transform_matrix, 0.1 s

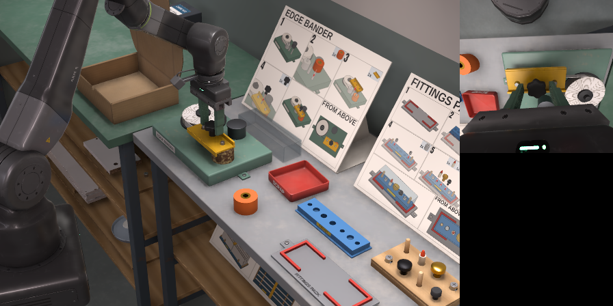R 535 289 110, 0 0 -100, -34 94 0, 52. Base. Camera 150 -1275 1095, 22 80 -55, 96 -28 -2
matrix: -0.941 -0.338 0.000 0.535 -0.338 0.941 -0.003 0.289 0.001 -0.003 -1.000 0.110; gripper: 0.052
base: 0.000 0.000 0.000

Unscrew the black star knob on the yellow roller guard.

matrix: -0.997 0.076 0.004 0.535 0.076 0.997 0.002 0.289 -0.004 0.003 -1.000 0.109
